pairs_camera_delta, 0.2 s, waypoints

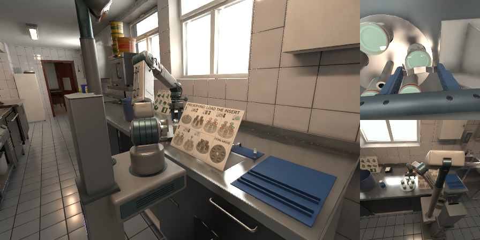R -26 -3 1192, 2 99 10, 64 6 -77, 64. Base. Camera 429, -3 -97 -25

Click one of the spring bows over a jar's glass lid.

position x=+0 y=+11 z=+4 rotation rx=+1.1 ry=+0.1 rz=+1.4 grip=-9 | base forward=+0 left=+0 turn_left=+0.0
